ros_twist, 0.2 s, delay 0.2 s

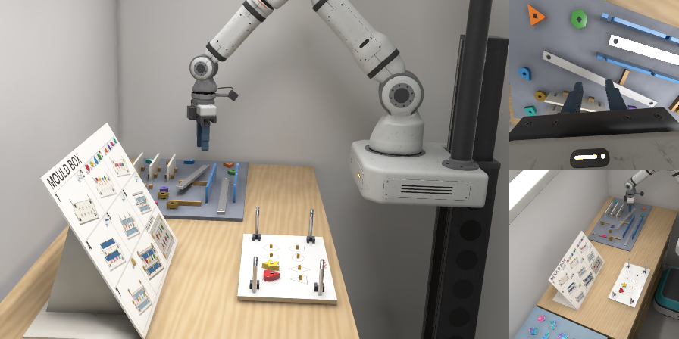R 600 -80 111, 0 1 -100, -36 93 0, 37. Base. Camera 431 1720 537, 1 -96 -27, -100 -2 4

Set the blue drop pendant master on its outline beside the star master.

twist: {linear: {x: 0.073, y: -0.224, z: -0.004}, angular: {x: -0.01, y: -0.02, z: -0.40}}
gripper: {position: 0.037}
cmd_vel: {linear: {x: 0.000, y: 0.000}, angular: {z: 0.00}}
